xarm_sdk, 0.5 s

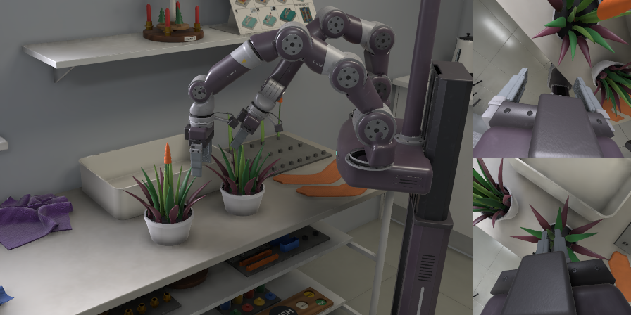R 485 -55 242, 51 5 -86, 9 -100 -1, 13. L 523 238 283, 0 0 -100, 0 -100 0, 94. Base. Camera 143 1649 922, 18 -90 -39, -98 -20 2
right.set_servo_cartesian([485.0, -55.2, 241.9, -179.6, -30.7, 4.7])
right.set_gripper_position(114)
left.set_servo_cartesian([523.0, 238.0, 283.3, 180.0, 0.1, 0.0])
left.set_gripper_position(850)
base.move(0.0, 0.0, 0.0)

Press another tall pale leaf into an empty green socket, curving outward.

right.set_servo_cartesian([485.9, -57.0, 218.7, -179.9, -30.7, 4.9])
right.set_gripper_position(0)
left.set_servo_cartesian([523.1, 238.0, 283.4, 180.1, 0.2, 0.0])
base.move(0.2, 0.0, 0.0)
